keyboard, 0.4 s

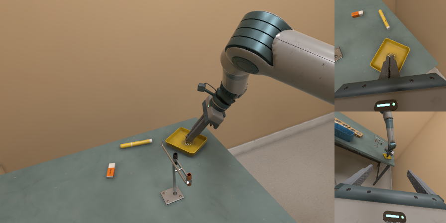R 661 317 849, -92 37 -13, -29 -40 87, 128. L 57 612 744, -55 83 2, 4 0 100, 3. Camera 1493, -3 55 83, 100 5 0

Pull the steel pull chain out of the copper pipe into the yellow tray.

L> f1 x3
